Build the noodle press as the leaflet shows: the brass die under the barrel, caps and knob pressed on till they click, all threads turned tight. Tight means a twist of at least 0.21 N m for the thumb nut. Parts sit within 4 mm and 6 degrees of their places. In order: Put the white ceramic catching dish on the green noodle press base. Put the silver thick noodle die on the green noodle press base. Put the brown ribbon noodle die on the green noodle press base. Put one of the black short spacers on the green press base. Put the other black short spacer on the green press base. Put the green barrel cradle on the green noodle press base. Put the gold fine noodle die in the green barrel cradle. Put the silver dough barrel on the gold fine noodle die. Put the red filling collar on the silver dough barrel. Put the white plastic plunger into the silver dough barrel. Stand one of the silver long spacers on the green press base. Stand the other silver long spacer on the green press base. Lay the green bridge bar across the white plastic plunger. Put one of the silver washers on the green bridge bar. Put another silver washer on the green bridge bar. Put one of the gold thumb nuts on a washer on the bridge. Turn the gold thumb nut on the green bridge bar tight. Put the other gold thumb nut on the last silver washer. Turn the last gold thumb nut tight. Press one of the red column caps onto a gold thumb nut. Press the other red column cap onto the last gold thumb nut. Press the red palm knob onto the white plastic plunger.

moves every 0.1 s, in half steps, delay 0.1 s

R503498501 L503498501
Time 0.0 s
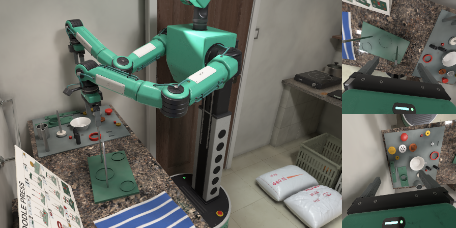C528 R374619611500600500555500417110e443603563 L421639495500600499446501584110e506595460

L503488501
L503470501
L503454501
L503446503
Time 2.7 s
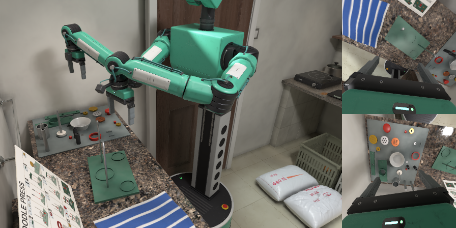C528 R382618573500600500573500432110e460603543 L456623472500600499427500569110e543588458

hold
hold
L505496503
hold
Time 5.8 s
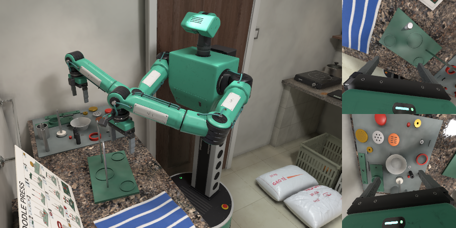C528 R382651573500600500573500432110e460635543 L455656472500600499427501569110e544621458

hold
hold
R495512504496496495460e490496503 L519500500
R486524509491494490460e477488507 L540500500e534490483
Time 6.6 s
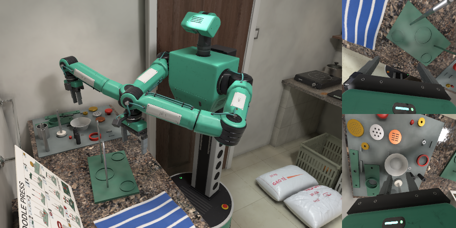C528 R376661576513599490577484439030e452632545 L469656471500600499427501569110e555618453

R460564519480484475500e421444543 L603498493
R462564520482484476500e418448553 L605500494
R466556519485484479500 L604498497
R471546515488488483500e432470557 L603498495
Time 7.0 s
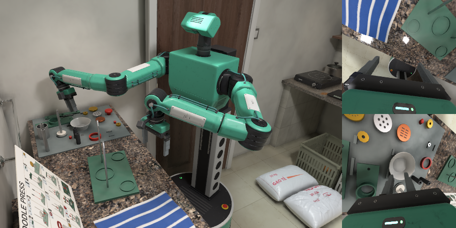C528 R367675580534592480579461453030e436620554 L491656470500600499427500569110e576619448

R479536513491492486500 L605500492
R486520509493494492500 L607500494
R495514506496496495500 L605500494
R499502503 L601498494
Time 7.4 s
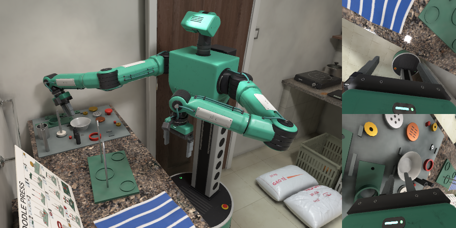C528 R362683582545586477577450461030e424618565 L516656469500600499427500569110e605620449

L588500493
L574498496
L556498497
L540498500
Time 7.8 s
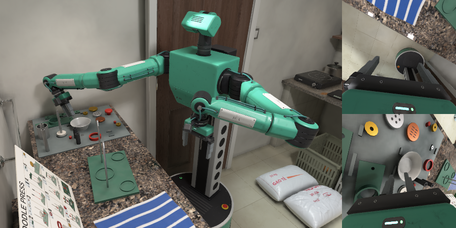C528 R362682582545586477577450461030e424618565 L533656468500600499428500569110e622619454

L520500502
Re495474506 Le502502499
L501498502
hold
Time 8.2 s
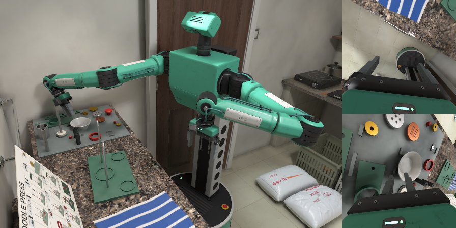C528 R362683582545586477577450461030e423615566 L535657468500600500427501569110e625619455

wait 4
R501498504
hold
hold
hold
R506510500e502498499
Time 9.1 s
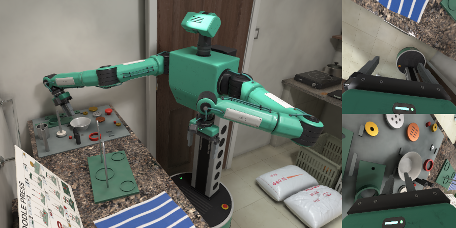C528 R362682582545586477577450461030e423615566 L535656468501600500427501569110e625619455

R511522496e502490499
R515530493e505498496
R517532495e506508494
R517528495e508516491
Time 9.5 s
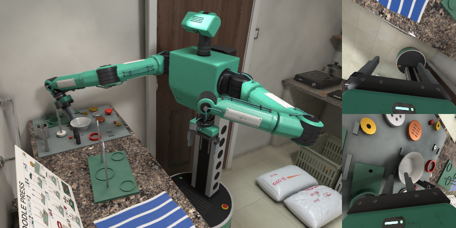C528 R364688581545586477577450461030e424614565 L535657468501600500427501569110e625619455

R513520496e505512494
Re501512497
R503502501
R501500502
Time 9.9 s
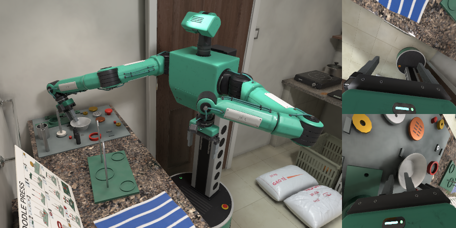C528 R367692580545586477577450461030e425616564 L535656468501600500427501569110e625619455

hold
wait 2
R500498500500500500470
R497498499
hold
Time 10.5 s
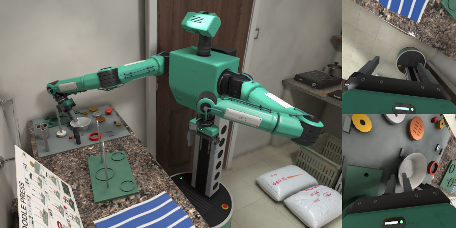C528 R366692579545586477577450461003e425616564 L535656468501600500427501569110e625619455

R501500502
hold
hold
R501480502
R503458503
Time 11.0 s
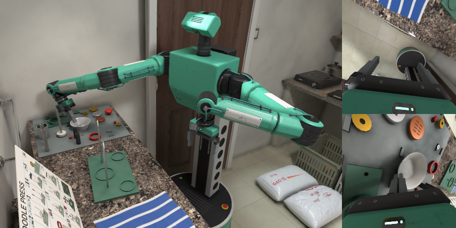C528 R366690579545586477577450461003e425615563 L535657468501600500427501569110e625619455

R513438507e506444498
R529428512e513422496
R553428523e526412490
R578440534e542426479
